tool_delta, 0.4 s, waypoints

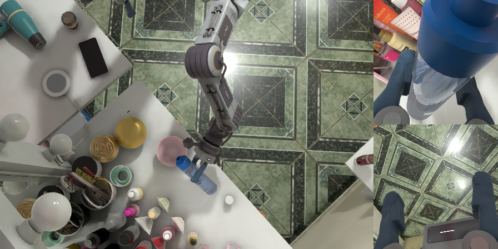R -183 1056 515, 0 100 0, -64 0 77, 72. L 20 1269 38, -47 34 -81, -29 81 51, 39. Base. Camera 1378, 0 99 15, 100 0 0

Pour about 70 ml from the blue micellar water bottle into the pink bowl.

R500500500 L497519502500500523499 B500500500
